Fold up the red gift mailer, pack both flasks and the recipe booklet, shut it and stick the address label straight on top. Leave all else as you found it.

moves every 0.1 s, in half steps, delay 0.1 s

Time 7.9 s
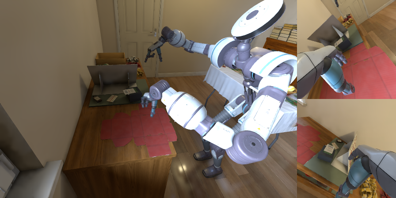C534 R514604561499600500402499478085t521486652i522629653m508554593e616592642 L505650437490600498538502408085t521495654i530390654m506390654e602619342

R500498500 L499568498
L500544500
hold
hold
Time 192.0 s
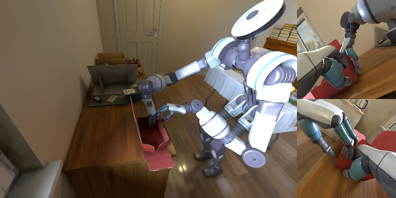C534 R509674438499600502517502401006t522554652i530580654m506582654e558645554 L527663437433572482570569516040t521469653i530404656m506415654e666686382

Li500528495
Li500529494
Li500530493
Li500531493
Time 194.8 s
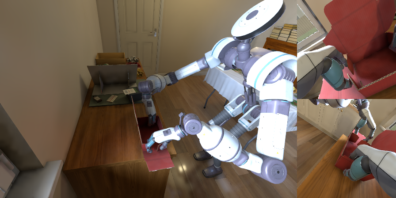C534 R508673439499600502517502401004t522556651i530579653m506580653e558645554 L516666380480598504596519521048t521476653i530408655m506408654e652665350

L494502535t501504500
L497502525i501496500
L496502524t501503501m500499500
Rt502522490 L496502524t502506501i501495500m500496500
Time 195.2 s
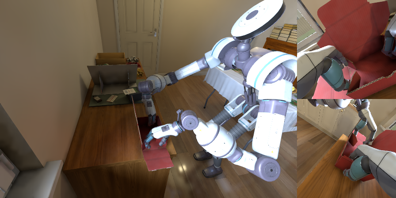C534 R508674439499600502517502401004t522555651i530579653m506580653e558645554 L515666385480598504596519521055t520480653i530404655m506405654e650666353

L496500519t502508500i500493499m500495500
L497500518i500493500
L498500515t502504500i500497500m500499500
L498500515t502505500i500495500m500497500
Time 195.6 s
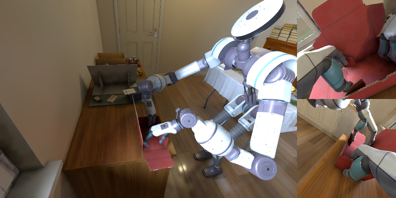C534 R508674439499600502517502401004t522555651i530579653m506580653e558645554 L514666389480598504596519521067t521486653i530397654m506400654e648667355

L498500511t501508500i500493500m500494500
L498500511
L499500510m500498500
L498500508t501506499i501495499m500495500
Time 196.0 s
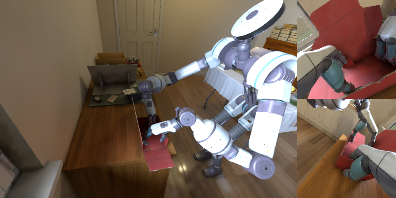C534 R508674439499600502517502401004t522555651i530579653m506580653e558645554 L514666391480598504596519521078t522492653i530391654m506396654e647668356

L498500508t501508499i500497500m500491500
L498502508t501508499i500499500m500490500
L500502507t501507500m500491500
Lm501492500
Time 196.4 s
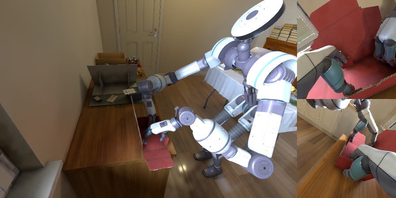C534 R508674439499600502517502401004t522555651i530579653m506580653e558645554 L513666392480598504596519521084t520495653i530389654m505392654e646668357

L500500504m501491500
hold
L499496503t503503499i500503500m501498500
L501474497t502497500i500506500m501505500
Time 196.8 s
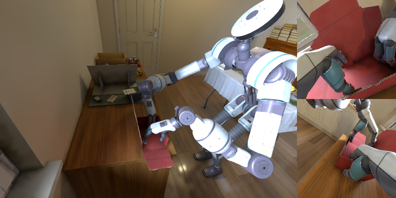C534 R508674439499600502517502401004t522555651i530579653m506580653e558645554 L513666392480598504596519521084t520495653i530389654m505391655e646668357

L502444492t501493500i500509500m501509500
L503426486500500500500t500490500i500511500m500511500
L509424480502502499500t500489500i500506500m500505500
L525432465510506494500t500497500i500505500m500505500
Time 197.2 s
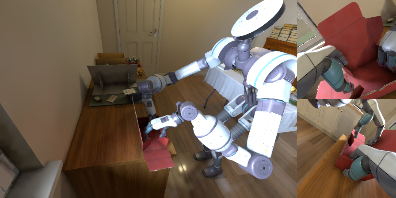C534 R508674438499600502517502401004t522555651i530579653m506580653e558645554 L514653390480598505596519521064t521485653i530401654m506401655e641664354

L543436444517512489500t500497500i500503500
L554440432520516487500t500497500
Rt501522490 L557442430522516486500t501491499i500506500m500503499
L556444431522516486500t500499500i500501500m500500499
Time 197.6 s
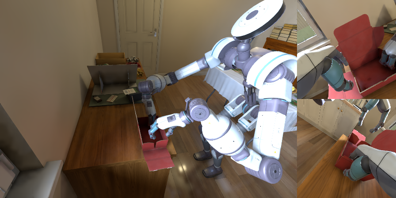C534 R509673438499600502517502401004t522555651i530579653m506580653e558645554 L525641379488598518599510513055t522480653i530404654m506404654e646657344

L552446436520514487500t500498500i500501500m500501500
L534464457513510491500t499502500i500498500m500499500
L514486481t500501500
Lm500499500
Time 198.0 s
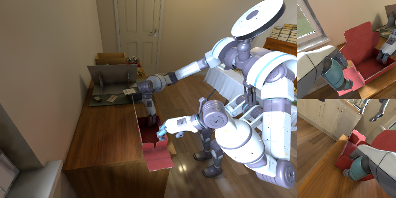C534 R509673438499600502517502401004t522555651i530579653m506580653e558645554 L532633371495596528600503507055t521480653i530405654m506404654e649652338

L498502501501500497500i500499500
hold
hold
hold
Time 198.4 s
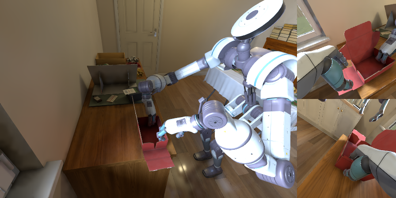C534 R508673438499600502517502401004t522555651i530579653m506580653e558645554 L532633371496596528600502507056t521480653i530404654m506404654e649652338

hold
R503498501
hold
R503498501
R503498501
hold
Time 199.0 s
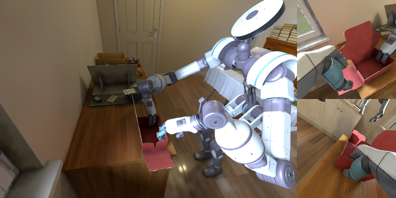C534 R509673439499600502517502401004t522555651i530579653m506580653e558645554 L532633371496596528600502507056t521480653i530404654m506404654e649652338

hold
R500504500 L500522455517500504500
R500506500 L500546410535500506500
L501564383545500507500
